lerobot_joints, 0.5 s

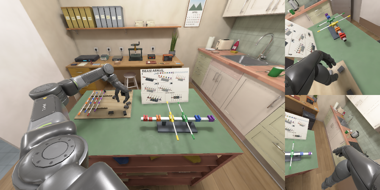R joints 130 28 -72 81 -92 109 -127, 444 -129 520, 0 0 -100, 100 0 0, 96, tips 15 -12 123, 21 106 124, 4 106 125, -13 107 122, -28 104 102. L joints 72 82 -69 79 118 -85 -51, 376 489 123, -29 -4 -95, -61 77 15, 24, tips 15 -27 125, 24 -67 126, 6 -66 125, -10 -40 66, -21 -39 59. Torso joints 312. Base. Head 38 36. Camera 74 56 557, 62 50 -61, 62 -79 -2
{"right_j1.pos": 130.2, "right_j2.pos": 28.4, "right_j3.pos": -71.8, "right_j4.pos": 81.1, "right_j5.pos": -91.6, "right_j6.pos": 108.9, "right_j7.pos": -127.4, "right_grip.pos": 100, "right_thumb_x.pos": 14.9, "right_thumb_y.pos": -12.0, "right_thumb_z.pos": 123.1, "right_index_x.pos": 21.1, "right_index_y.pos": 105.6, "right_index_z.pos": 124.2, "right_middle_x.pos": 3.9, "right_middle_y.pos": 106.3, "right_middle_z.pos": 125.3, "right_ring_x.pos": -12.5, "right_ring_y.pos": 106.7, "right_ring_z.pos": 121.6, "right_little_x.pos": -28.2, "right_little_y.pos": 104.3, "right_little_z.pos": 102.2, "left_j1.pos": 72.0, "left_j2.pos": 82.3, "left_j3.pos": -69.1, "left_j4.pos": 78.7, "left_j5.pos": 117.8, "left_j6.pos": -85.2, "left_j7.pos": -50.6, "left_grip.pos": 25, "left_thumb_x.pos": 14.7, "left_thumb_y.pos": -27.0, "left_thumb_z.pos": 124.5, "left_index_x.pos": 24.0, "left_index_y.pos": -66.5, "left_index_z.pos": 125.6, "left_middle_x.pos": 6.0, "left_middle_y.pos": -66.0, "left_middle_z.pos": 125.0, "left_ring_x.pos": -9.7, "left_ring_y.pos": -40.4, "left_ring_z.pos": 66.0, "left_little_x.pos": -21.3, "left_little_y.pos": -38.7, "left_little_z.pos": 59.3, "t1.pos": 312.2, "forward.pos": 0.0, "left.pos": 0.0, "turn_left.pos": 0.0, "pan.pos": 38.1, "tilt.pos": 36.1}

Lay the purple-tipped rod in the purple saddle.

{"right_j1.pos": 130.2, "right_j2.pos": 28.5, "right_j3.pos": -71.8, "right_j4.pos": 81.2, "right_j5.pos": -91.6, "right_j6.pos": 108.9, "right_j7.pos": -127.4, "right_grip.pos": 100, "right_thumb_x.pos": 14.9, "right_thumb_y.pos": -12.0, "right_thumb_z.pos": 123.1, "right_index_x.pos": 21.1, "right_index_y.pos": 105.6, "right_index_z.pos": 124.2, "right_middle_x.pos": 3.9, "right_middle_y.pos": 106.3, "right_middle_z.pos": 125.3, "right_ring_x.pos": -12.6, "right_ring_y.pos": 106.7, "right_ring_z.pos": 121.6, "right_little_x.pos": -28.2, "right_little_y.pos": 104.3, "right_little_z.pos": 102.2, "left_j1.pos": 71.9, "left_j2.pos": 80.7, "left_j3.pos": -66.8, "left_j4.pos": 53.4, "left_j5.pos": 112.2, "left_j6.pos": -97.6, "left_j7.pos": -70.9, "left_grip.pos": 26, "left_thumb_x.pos": 14.8, "left_thumb_y.pos": -26.5, "left_thumb_z.pos": 124.5, "left_index_x.pos": 24.0, "left_index_y.pos": -66.8, "left_index_z.pos": 125.6, "left_middle_x.pos": 6.0, "left_middle_y.pos": -66.1, "left_middle_z.pos": 125.1, "left_ring_x.pos": -9.8, "left_ring_y.pos": -40.4, "left_ring_z.pos": 66.2, "left_little_x.pos": -20.9, "left_little_y.pos": -38.8, "left_little_z.pos": 59.1, "t1.pos": 312.2, "forward.pos": 0.1, "left.pos": 0.0, "turn_left.pos": 0.0, "pan.pos": 38.1, "tilt.pos": 36.0}
